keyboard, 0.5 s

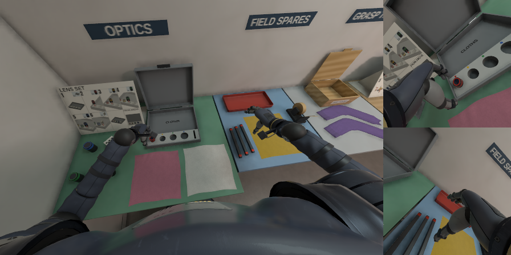R 311 545 391, -9 94 33, -24 -34 91, 96, tips 15 -12 123, 21 106 124, 4 106 125, -13 107 122, -28 104 102. L -247 622 338, 0 100 1, 9 1 -100, 62, tips 15 -5 124, 24 -82 125, 6 -82 125, -10 -41 64, -22 -40 57. Base. Head -9 57. Camera 1508, 0 84 55, 100 0 0

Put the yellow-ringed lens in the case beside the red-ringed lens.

L> a77 r17 s74 q13 x10 thumb 0 -3 -1 index 0 1 0 ring 0 0 2 little 0 1 1
